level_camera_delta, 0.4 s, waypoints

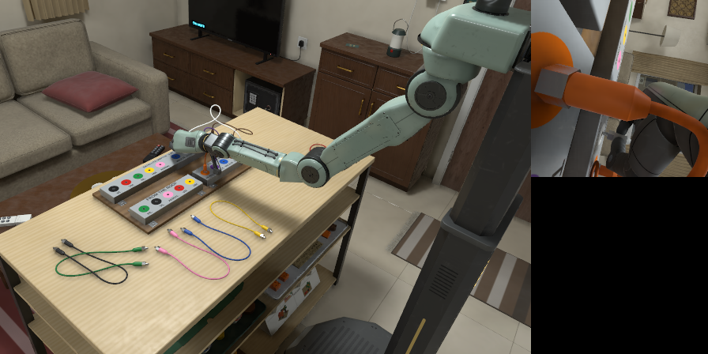R -232 858 1382, -18 46 87, -98 -10 -15, 0, tips 24 42 128, 25 66 131, 8 54 76, -13 52 68. Base. Camera 931, 5 58 81, 100 -9 0

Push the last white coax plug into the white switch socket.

R500504500t501505498i501494498m500500500r500499500 B500500500
